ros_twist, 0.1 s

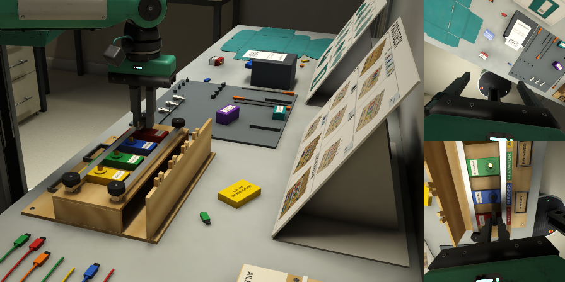R 413 -487 84, 0 -1 -100, -98 18 0, 14. L 563 111 319, 0 0 -100, 0 -100 0, 110. Base. Camera 526 -1298 431, 2 90 -43, 100 0 3

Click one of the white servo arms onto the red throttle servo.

right_twist: {linear: {x: 0.000, y: 0.000, z: 0.000}, angular: {x: 0.00, y: 0.00, z: 0.00}}
right_gripper: {position: 0.000}
left_twist: {linear: {x: 0.000, y: 0.000, z: 0.000}, angular: {x: 0.00, y: 0.00, z: 0.00}}
left_gripper: {position: 0.110}
cmd_vel: {linear: {x: 0.000, y: 0.000}, angular: {z: 0.00}}
